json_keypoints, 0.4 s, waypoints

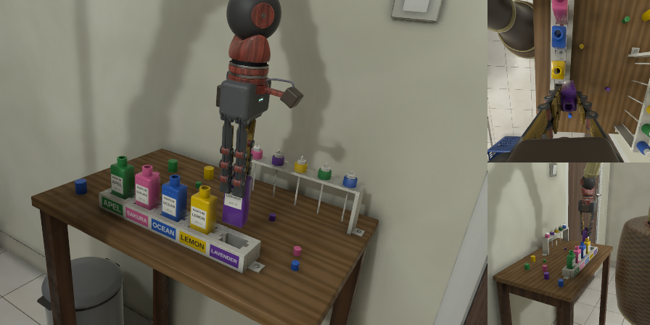R 553 -214 141, 1 1 -100, 93 37 1, 29. Base. Camera 110 -671 433, 65 66 -38, 73 -68 9
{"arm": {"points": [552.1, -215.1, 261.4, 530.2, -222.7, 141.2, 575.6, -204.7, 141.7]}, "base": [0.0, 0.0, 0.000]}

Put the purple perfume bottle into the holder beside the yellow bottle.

{"arm": {"points": [532.4, -238.9, 255.4, 513.9, -244.0, 135.3, 551.4, -233.2, 135.5]}, "base": [0.3, -0.5, 0.000]}
